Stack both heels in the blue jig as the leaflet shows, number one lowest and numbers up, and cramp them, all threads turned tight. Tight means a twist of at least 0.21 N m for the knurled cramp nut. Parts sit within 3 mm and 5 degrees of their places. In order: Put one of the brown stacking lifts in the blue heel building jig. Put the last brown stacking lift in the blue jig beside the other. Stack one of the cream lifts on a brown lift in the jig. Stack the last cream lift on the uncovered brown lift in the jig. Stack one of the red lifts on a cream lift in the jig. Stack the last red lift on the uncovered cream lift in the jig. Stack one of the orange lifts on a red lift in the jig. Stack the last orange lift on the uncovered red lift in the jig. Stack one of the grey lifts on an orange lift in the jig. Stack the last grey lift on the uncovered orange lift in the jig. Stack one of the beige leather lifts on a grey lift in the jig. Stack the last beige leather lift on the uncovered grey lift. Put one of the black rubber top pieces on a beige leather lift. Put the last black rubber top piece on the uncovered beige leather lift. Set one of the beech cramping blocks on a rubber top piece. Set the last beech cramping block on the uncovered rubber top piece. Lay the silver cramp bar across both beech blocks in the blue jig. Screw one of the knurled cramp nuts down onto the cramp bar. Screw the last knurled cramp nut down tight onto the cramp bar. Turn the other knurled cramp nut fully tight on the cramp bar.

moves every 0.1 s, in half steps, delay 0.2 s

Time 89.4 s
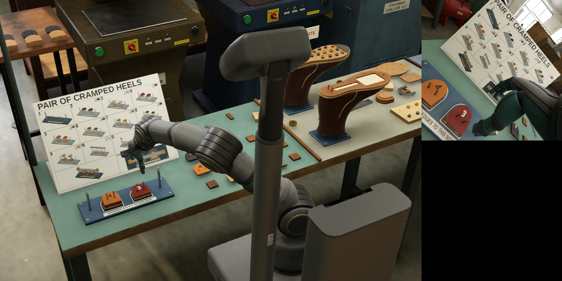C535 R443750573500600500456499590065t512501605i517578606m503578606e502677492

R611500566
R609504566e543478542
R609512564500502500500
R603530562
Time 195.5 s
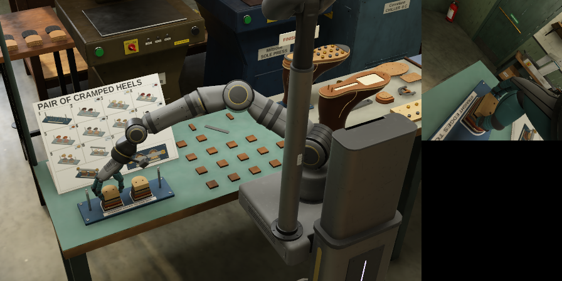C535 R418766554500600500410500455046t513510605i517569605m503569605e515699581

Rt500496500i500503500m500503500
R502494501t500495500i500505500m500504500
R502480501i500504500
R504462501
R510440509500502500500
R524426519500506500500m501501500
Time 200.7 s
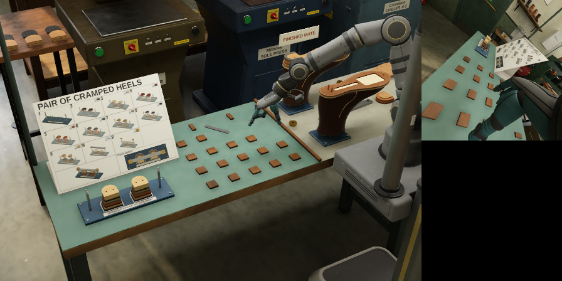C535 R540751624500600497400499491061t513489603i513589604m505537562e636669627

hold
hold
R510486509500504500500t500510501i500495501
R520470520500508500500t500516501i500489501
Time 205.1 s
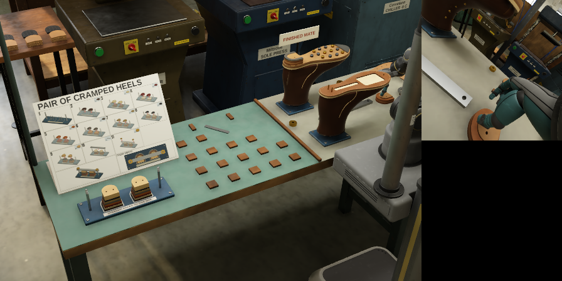C535 R660773709487599492448500586023t513514604i513564605m505537563e704695624

hold
hold
R492504492t500502500
R484512483498502499500t500504500i500498500
R476516479t501510499i501491499m500500498
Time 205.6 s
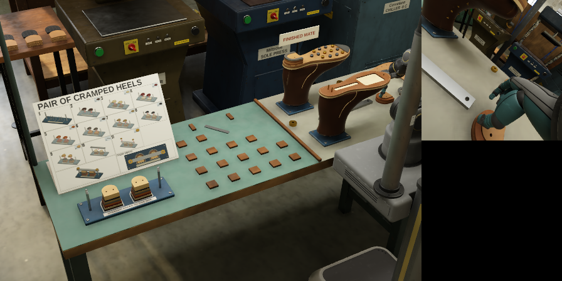C535 R659773709487599493448500586023t513514604i513564605m505537563e703695624

R474518481t500502500i500498500m500500499
R475520483t500498500
R475520485m500500501
R474518487
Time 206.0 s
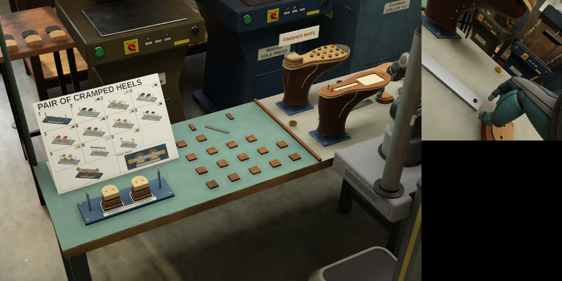C535 R655776705487599492449500586015t513520604i513560605m505537562e702693624

R476518488
R482512491
hold
Ri500501500
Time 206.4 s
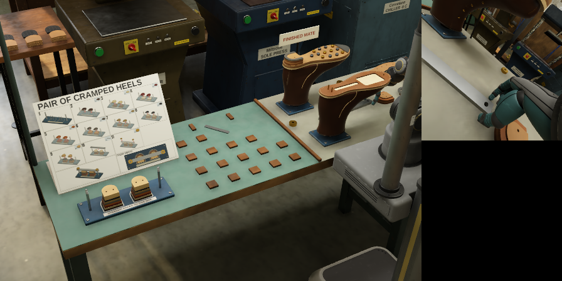C535 R651779703487599492449500586020t512516604i513562605m505537562e700691626

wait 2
R498506499t502505500i500496500
Rt502510500i500490500
Rt502512498i501490498m500500499
Rt504525493i503478493m500500497
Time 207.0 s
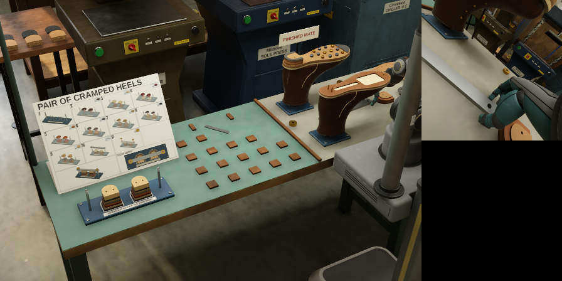C535 R650779703488599492449501586020t511516604i513561605m505537562e699691626

Rt505532487i505472487
Rt504530488m500500497
R498502501t504530487i505474488m500500497
R499498504t504531487i505474488
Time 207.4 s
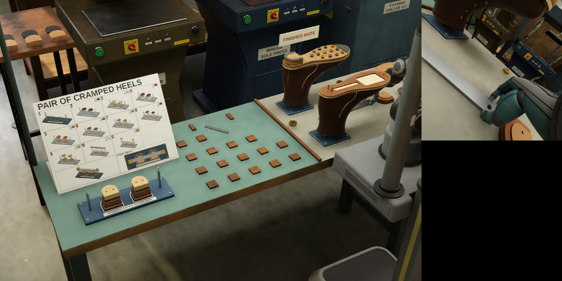C535 R650779702488599492449501586009t512523604i513553604m505537560e699691626

R496496514500494500500m500500497
R495496528502488501500t504530487
R494498546502480501500t503523491i504479491m500500497
R497498559500476500500t503523491i504478491
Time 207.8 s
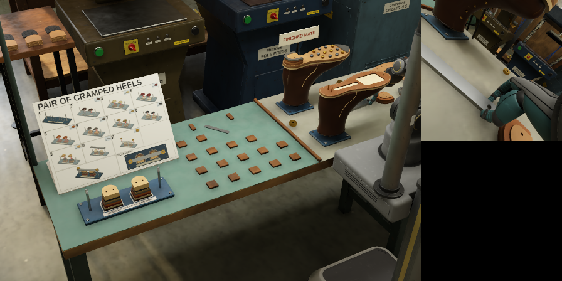C535 R650779704488599491446501584008t512524604i513554604m506537556e700693627

R499498560500478500500t503526489i504475489m500500498
R501498550500482500500t503529487i503472486m500501498
R502498532500488500500
hold
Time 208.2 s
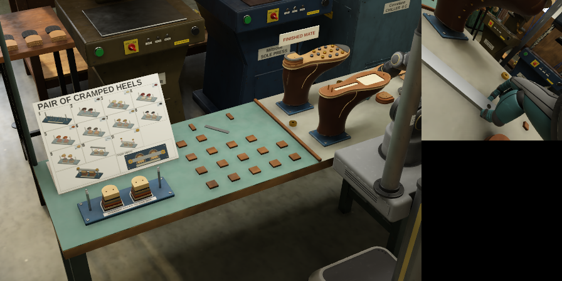C535 R650779714489599490436501577009t512524604i513554604m506537554e701703634

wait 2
Rt503523491i504478491
R500496500t501508498i501492498
Rt500499500i500501500
Rt500499500i500501500
Rt500499500i500502500
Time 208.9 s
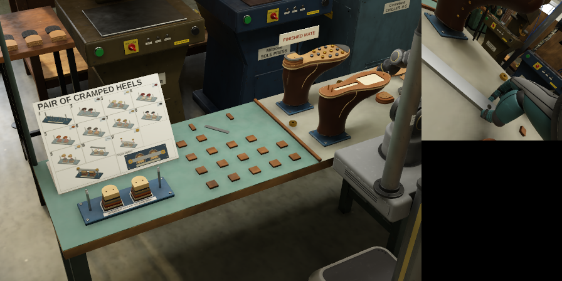C535 R650779716489599489434501575010t512523604i513555605m506538553e701704635

R499494502t500498500i500502500
R499480502t500493500i500506500m500500502
R498462499499500502500t501491500i500508500m500499505
R492442492494500507500t501493500i500505500m500498506
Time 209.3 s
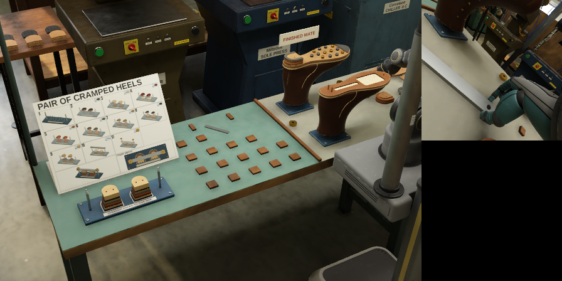C535 R650778716489599490434501575014t511521604i513558605m506538553e701704635

R483432485488500515500t501497500m500499506e506492485
R475444479479500524500i500501500m500500505e510510492
R468466473473500530500
R464486470470500534500
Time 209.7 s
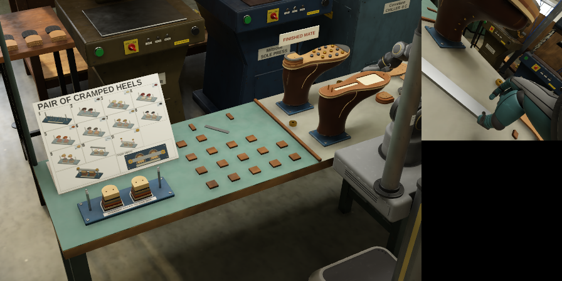C535 R648768714484598485434500575023t512514604i512564605m506536559e702702633

R464496470470500534500
R464500470470500534500
R464504470470500534500
R464514472473500530500
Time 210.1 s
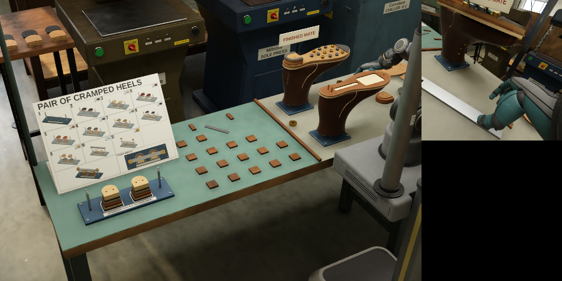C535 R641765708465588469434500575024t512514604i512564605m506537562e704708634

R468524473477500525500m500500501
R471536476485500517500
R478542480
R485534488
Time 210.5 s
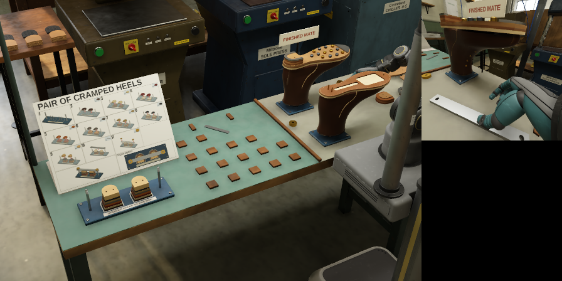C535 R635768703451575456434500575024t512514604i512564605m506536562e705715635

R491522494
R495510497
R498504499
hold
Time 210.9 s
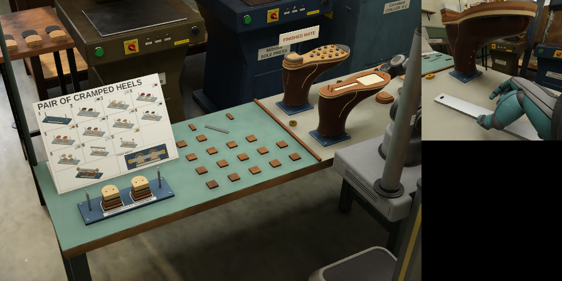C535 R632773701449573455434500575024t512514604i512564605m506537563e705718635

hold
hold
R499506496500498500500t500501500
R498512491t501509499i501492499m500500499
R496518491t500502500i500499500m499500500
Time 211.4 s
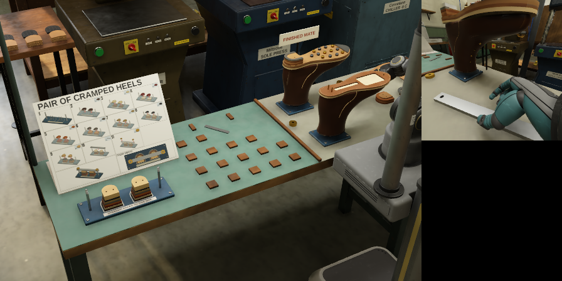C535 R632774700449573455434500575024t512514604i512564605m506537563e705718635

R494518492t501507499i501493499m500500499
R493520494t500498501i500502501m500500501
R493520494m500500501
R493518494m500500501e502514499
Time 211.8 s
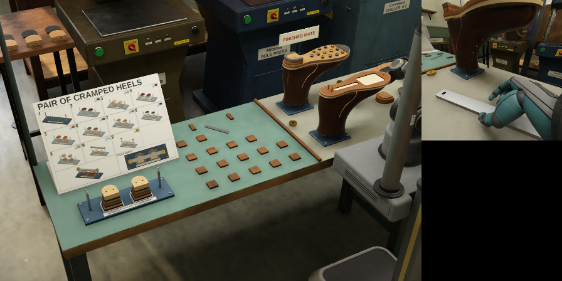C535 R631777699449573455433500574016t513519604i513559604m505536562e706719635

R493518494
R495512497m500500499
hold
hold
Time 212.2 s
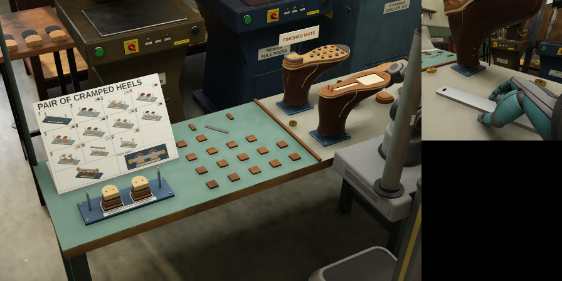C535 R630780698449573455433500574020t514516605i513562605m505536563e706721635

Rt498503500i499498500
R496506499t498505500i499492500
Ri500490500
R499508498t499506500i500494500
Rt499506500i500492500
Ri500495499
